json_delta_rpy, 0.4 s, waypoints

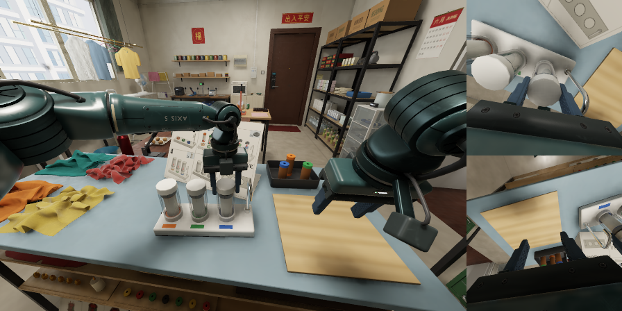R 319 -227 204, 34 -7 -94, 20 98 0, 63. L 475 -19 140, 0 0 -100, 3 -100 0, 55. Base. Head -5 28. Camera 121 -8 433, 88 -8 -46, -9 -100 0

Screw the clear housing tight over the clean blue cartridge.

{"right": {"position": {"x": 0.0, "y": 0.1, "z": 0.2}}, "left": {"position": {"x": -1.0, "y": 0.1, "z": -0.1}, "rotation": {"roll": -0.4, "pitch": -0.3, "yaw": -49.0}, "grip": 0.41}, "base": {"forward": 0.6, "left": 0.3, "turn_left": 0.0}}
